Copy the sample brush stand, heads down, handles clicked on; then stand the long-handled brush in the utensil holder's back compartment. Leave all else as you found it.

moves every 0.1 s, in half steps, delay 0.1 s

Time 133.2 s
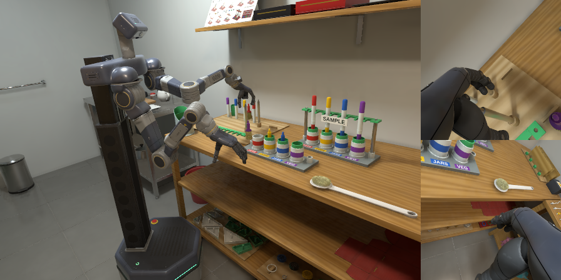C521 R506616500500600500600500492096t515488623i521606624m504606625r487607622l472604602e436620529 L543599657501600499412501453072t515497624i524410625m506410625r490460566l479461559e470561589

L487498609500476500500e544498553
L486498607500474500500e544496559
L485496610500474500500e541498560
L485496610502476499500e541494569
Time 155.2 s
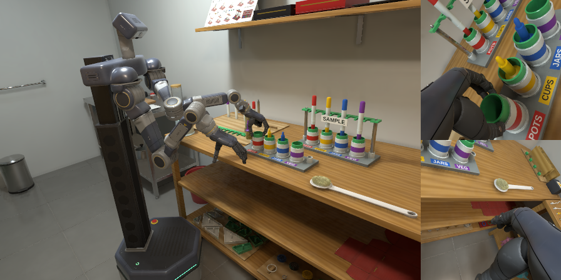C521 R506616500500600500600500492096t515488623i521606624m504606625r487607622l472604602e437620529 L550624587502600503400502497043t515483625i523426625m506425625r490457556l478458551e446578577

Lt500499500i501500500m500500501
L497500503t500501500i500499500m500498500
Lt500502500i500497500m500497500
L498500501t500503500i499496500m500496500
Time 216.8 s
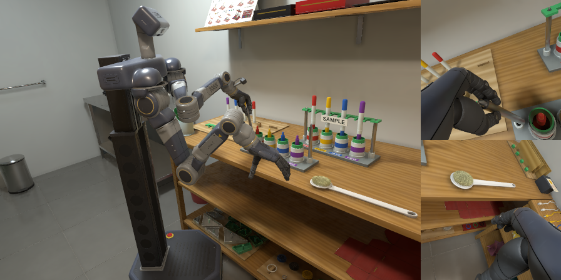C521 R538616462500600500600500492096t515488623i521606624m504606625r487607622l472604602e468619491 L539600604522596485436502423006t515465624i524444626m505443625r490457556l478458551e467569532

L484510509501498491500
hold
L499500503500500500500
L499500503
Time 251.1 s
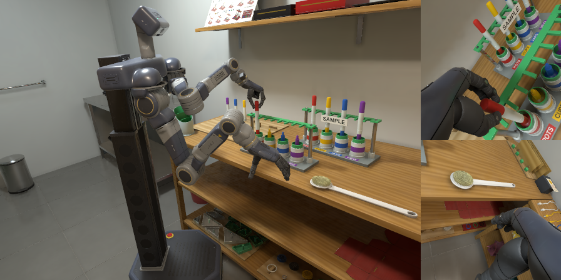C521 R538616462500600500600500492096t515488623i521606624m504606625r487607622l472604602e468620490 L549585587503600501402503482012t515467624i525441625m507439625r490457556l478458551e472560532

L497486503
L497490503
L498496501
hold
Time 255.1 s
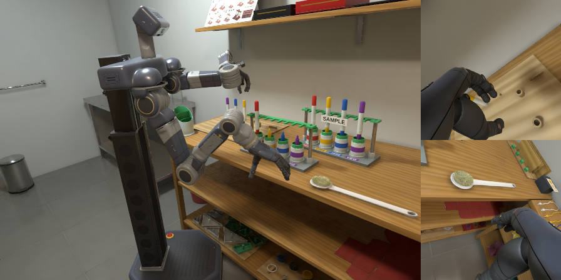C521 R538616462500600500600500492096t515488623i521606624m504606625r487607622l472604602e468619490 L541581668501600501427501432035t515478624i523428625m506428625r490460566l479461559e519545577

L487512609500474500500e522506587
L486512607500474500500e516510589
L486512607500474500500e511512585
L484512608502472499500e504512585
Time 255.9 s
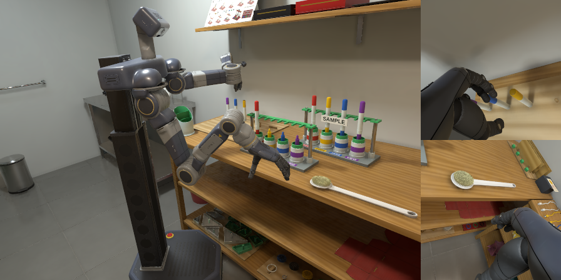C521 R538616462500600500600500492096t515488623i521606624m504606625r487607622l472604602e468620490 L537587716499600499458499409035t515478624i523428625m506428625r490460566l479461559e521549618

L488530599502484499500e473516586
L490542585502490499500e471516579
L493546557501494497500
L496548527
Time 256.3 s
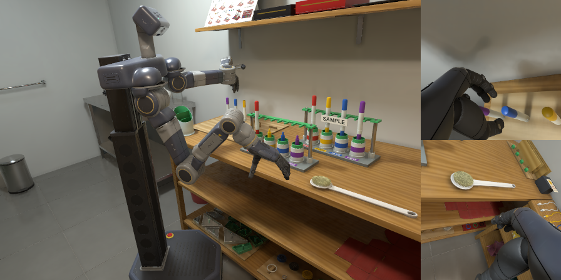C521 R538616462500600500600500492096t515488623i521606624m504606625r487607622l472604602e467619491 L535596735500600499466499406035t515478624i523428625m506428625r490460566l479461559e516553635

L500530506502500499500
hold
L499498496
hold
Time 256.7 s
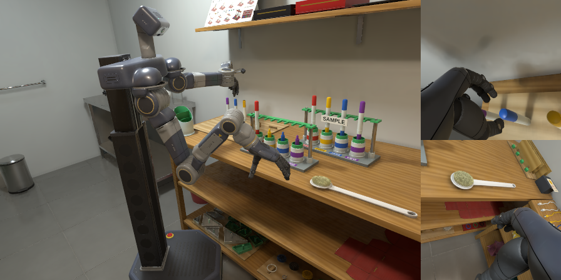C521 R538616462500600500600500492096t515488623i521606624m504606625r487607622l472604602e468619490 L535600736500600500466500406035t515478624i523428625m506428625r490460566l479461559e515555636

hold
hold
L499498496
L498498494
hold
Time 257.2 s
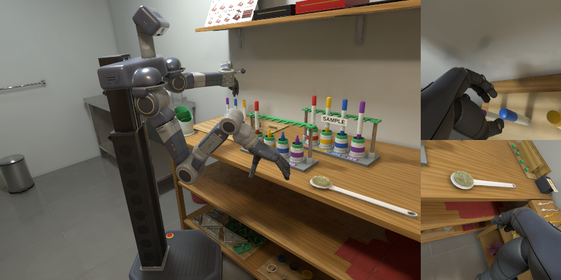C521 R538616462500600500600500492096t515488623i521606624m504606625r487607622l472604602e468619490 L535600735500600500466500406035t515478624i523428625m506428625r490460566l479461559e515555635

hold
hold
L495516497
L494538496
L497550497
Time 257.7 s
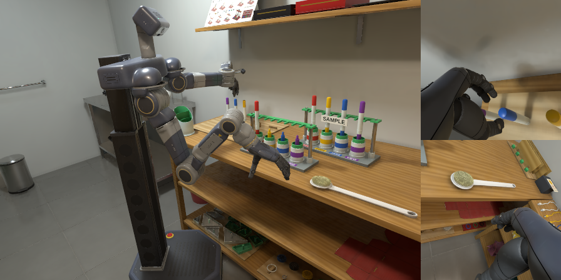C521 R538616462500600500600500492096t515488623i521606624m504606625r487607622l472604602e468619490 L535603735500600500466500406035t515478624i523428625m506428625r490460566l479461559e515557635

L497550499
L497542499e497518499
L497530497e499510498
L497512497
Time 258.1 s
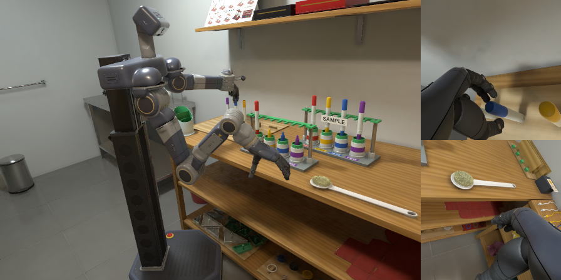C521 R538616462500600500600500492096t515488623i521606624m504606625r487607622l472604602e468619490 L535613735500600500466500406035t515478624i523428625m506428625r490460566l479461559e515562635

hold
hold
L497498499
Lt500496500i500504500m500504500
Lt500495500i500505500
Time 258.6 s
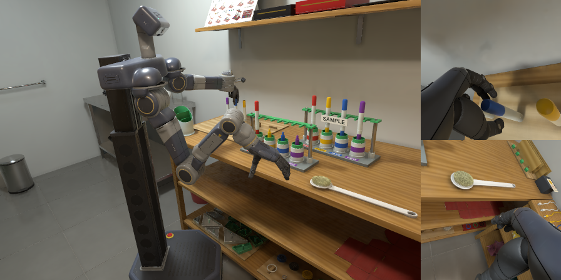C521 R538616462500600500600500492096t515488623i521606624m504606625r487607622l472604602e468619490 L535615735500600500466500406033t515478624i523429625m506429625r490460566l479461559e515562634

Lt500495500i500505500m500504500
Lt500496500i500505500m500504500
Lt500496500i500505500m500504500
Lt500496500i500505500m500504500
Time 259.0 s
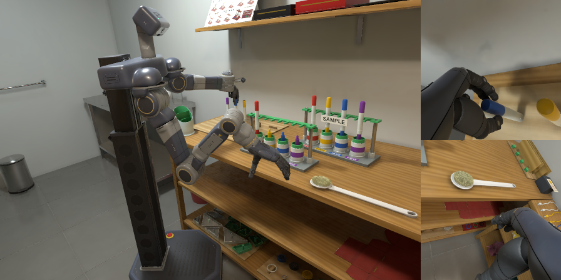C521 R538616462500600500600500492096t515488623i521606624m504606625r487607622l472604602e468619490 L535615735500600500466500406021t515472624i523436626m506435625r490460566l479461559e515562634

Lt500496500i500506500m500504500
Lt500496500i500506500m500504500
Lt500501500i500500499m500504500
Lm500505500
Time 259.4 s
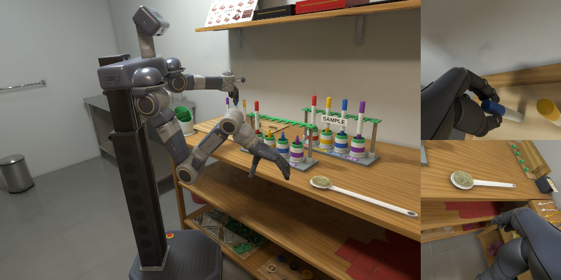C521 R538616462500600500600500492096t515488623i521606624m504606625r487607622l472604602e468619490 L535615735500600500466500406016t515470625i524439626m506439625r490460566l479461559e515562634

Lt500497499i500503499m501500500
Lt501488497i499507499m500501499r500500499l500500499
Lt501484496i499509499m500503498r500500497l501500497
Li499508498m499505497
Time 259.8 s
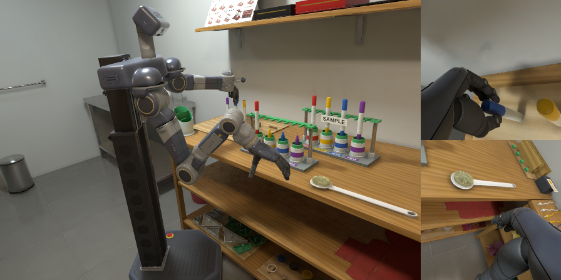C521 R538616462500600500600500492096t515488623i521606624m504606625r487607622l472604602e468619490 L535615735500600500466500406014t514469624i524440626m506440625r490460565l479461558e515562634

L497494499r500500497l501499497
L497472499i498509497m500505498r500500497
L499446492t503487496r500500497l500500498
L506438460500502500500t503486496r500500497l500500498
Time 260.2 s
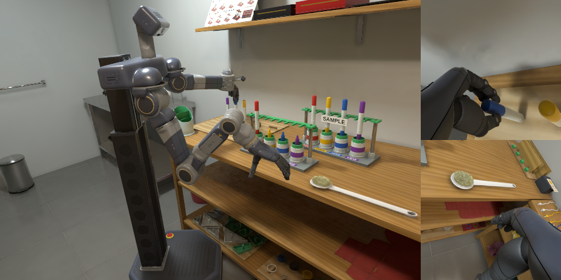C521 R538616462500600500600500492096t515488623i521606624m504606625r487607622l472604602e468619490 L535609735500600500466500406013t514469624i524441626m506441625r490460561l479460555e515560634

L514444426500504500500r500499497l500500498e531476433
L522456405500510500500t504485496i498510497m499505498r500499497l500499498e532478412
L524466398500514500500t504483495i498511496m499506497l500499498e526484412
L524470398500518500500m500507497r500499498e519486410
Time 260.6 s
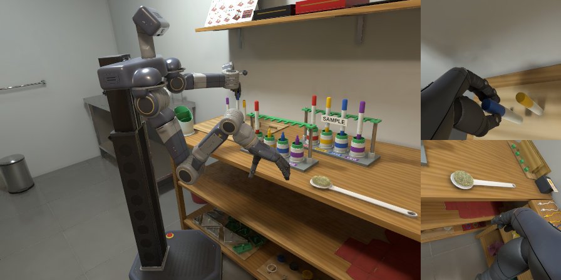C521 R538616462500600500600500492096t515488623i521606624m504606625r487607622l472604602e468619490 L539600716500600500460500408013t514468624i525440626m506441625r490459558l478459552e522555617

L522470398498524501500l500499499
L521472396498528501500m500506498r500499499l500499499
L522472398500530500500r500499499e501486420
L522472398500532500500e497482425
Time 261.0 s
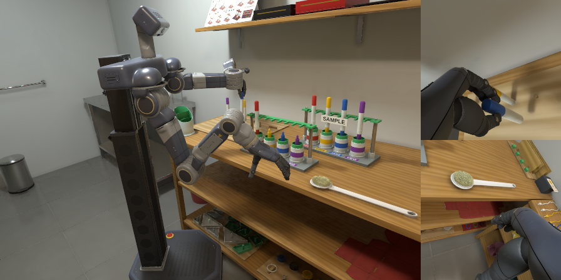C521 R538616462500600500600500492096t515488623i521606624m504606625r487607622l472604602e468619491 L544594694500600501443501418012t514468624i525441626m506441625r490458556l478458551e523552598

L522472398498532501500e494480424
L522472398498532501500e488482424
L522472398498532501500e484484425
L522470398498530501500t504483494i497512495r499499500e480484433
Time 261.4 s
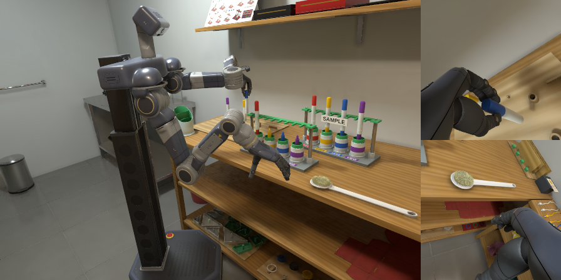C521 R538616462500600500600500492096t515488623i521606624m504606625r487607622l472604602e467619491 L549588671500600500425500434012t514468624i525441626m506441625r490458556l478458551e520548581

L522472400498530501500e477484434
L522472400500532500500e473486437
L522470400500532500500e471490436
L520472399498532501500e468486441
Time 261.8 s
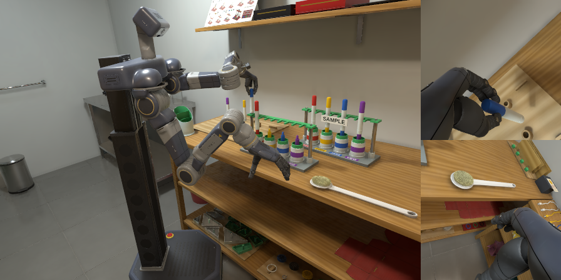C521 R538616462500600500600500492096t515488623i521606624m504606625r487607622l472604602e468619490 L554582649500600501411500454012t515468624i525441626m506441625r490457556l478458551e514545567

L521474401498530501500e468488445
L522472400500530500500e464490448
L522472400500532500500e463488451
L522474400498532501500e466490459
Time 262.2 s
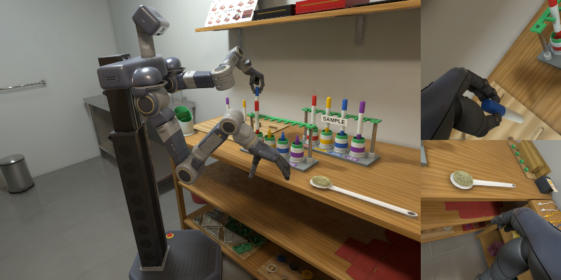C521 R538616462500600500600500492096t515488623i521606624m504606625r487607622l472604602e467619491 L559576627500600501403500476012t515468624i525441626m506441625r490457556l478458551e506543555

L522472400497532499500e464486461
L522472400497530499500e466490465
L521472401500530500500e467490471
L521472401500532500500e468488472
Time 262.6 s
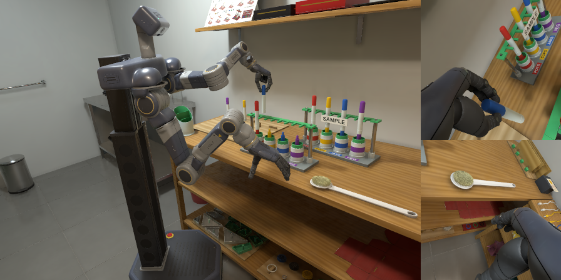C521 R538616462500600500600500492096t515488623i521606624m504606625r487607622l472604602e468619490 L564570604500600501400500499012t515468624i525441626m506441625r490457556l478458551e498541546

L522472400500532500500e472488478
L523472402498530501500e478488484
L523474402498526501500e476490483
L522474400499524498500e479492486
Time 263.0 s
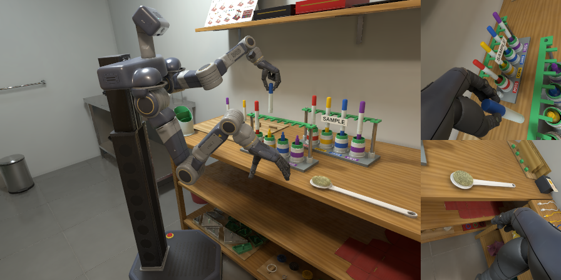C521 R538616462500600500600500492096t515488623i521606624m504606625r487607622l472604602e468619490 L569564582499600501402499522012t515468624i525441626m506441625r490457556l478458551e492538542

L521476401499520498500e486510488
L520488405498514501500e493528490
L519504414498508501500e493522492
L514520441t505483495i497513495m500505498
